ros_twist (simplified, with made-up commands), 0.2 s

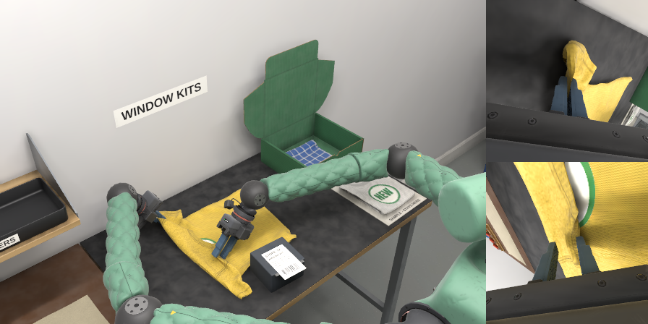R 753 179 31, -1 67 -74, 1 -74 -67, 29. L 1000 236 32, 7 -59 -80, -4 -81 59, 3. Base. Camera -201 833 1223, 63 -50 -59, -63 -78 -2

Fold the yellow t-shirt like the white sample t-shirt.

right_twist: {linear: {x: 0.000, y: 0.006, z: -0.003}, angular: {x: -0.10, y: 0.00, z: 0.00}}
right_gripper: {position: 0.032}
left_twist: {linear: {x: 0.000, y: 0.000, z: 0.000}, angular: {x: 0.00, y: 0.00, z: 0.00}}
left_gripper: {position: 0.000}
cmd_vel: {linear: {x: 0.000, y: 0.000}, angular: {z: 0.00}}
